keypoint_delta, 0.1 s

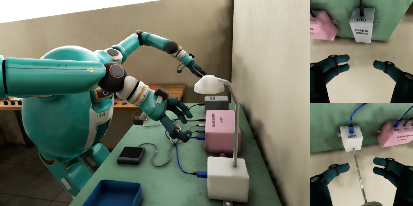R 69 240 482, 76 65 6, 10 -21 97, 50, tips 0 -34 131, 12 33 132, -12 33 132. L 243 231 1065, 67 64 -37, 37 15 92, 50, tips 0 34 131, 12 -33 132, -12 -33 132. Base. Camera 434, -3 32 95, 100 9 0

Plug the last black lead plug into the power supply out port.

done
